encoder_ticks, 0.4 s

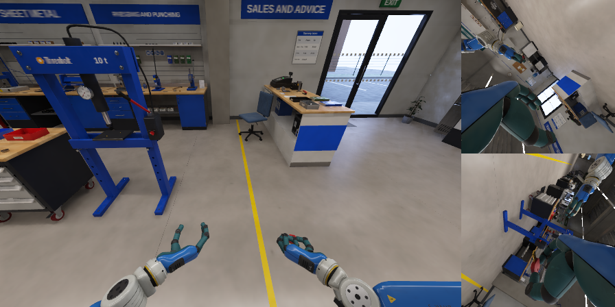R joints 39 84 -93 136 -59 -47 45, 452 -217 949, 93 -16 -34, 18 98 0, 11, tips 17 27 107, 18 64 108, 6 44 67. L joints -13 50 -31 135 -30 -11 -24, 452 133 989, 100 0 -9, 0 100 0, 59, tips 15 -10 125, 21 -84 126, 4 -84 125. Torso joints 676. Base. Head 0 32. Camera 144 0 1488, 85 0 -53, 0 -100 0
2493,3006,986,3597,1376,1516,2562,11,17,27,107,18,64,108,6,44,67,1897,2622,1693,3580,1704,1920,1772,59,15,-10,125,21,-84,126,4,-84,125,676,0,0,2048,2049,2413

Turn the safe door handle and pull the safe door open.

2493,3006,986,3597,1376,1516,2562,9,16,29,106,19,60,107,6,44,67,1897,2621,1693,3580,1704,1920,1772,59,15,-9,125,21,-84,126,4,-84,125,676,10,0,2048,2048,2413
